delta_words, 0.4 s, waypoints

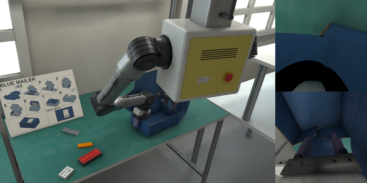R 260 841 1349, -1 100 0, -62 -1 78, 60. L 61 895 1203, -23 95 -19, 75 30 60, 24. Base. Camera 1733, 3 49 87, 100 -7 0

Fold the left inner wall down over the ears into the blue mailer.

R right 2 down 4 near 2 tipaway 0 open 1 L left 6 down 12 near 6 tipnear 2 tipleft 2 open 15 B500500500
